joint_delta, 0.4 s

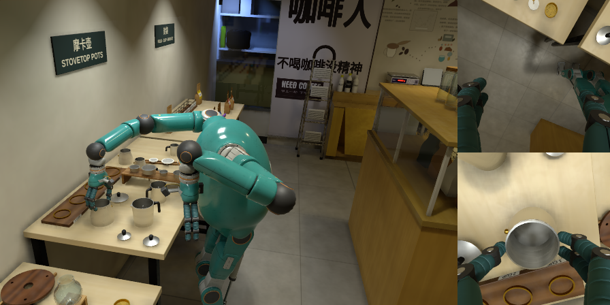R joints 101 16 -83 54 98 -82 4, 534 54 940, 1 2 -100, 60 80 2, 70, tips 0 -47 145, 12 41 147, -12 41 147. L joints -43 86 78 121 -71 113 -67, 201 488 1110, 0 1 -100, 3 -100 -1, 126, tips 0 75 145, 12 -74 147, -12 -74 147. Torso joints 483. Base. Camera 289 1392 1734, -20 -90 -39, -98 20 5

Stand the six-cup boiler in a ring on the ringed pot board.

R506507505506502492501482t500519498i500487498m500487498 B500500500
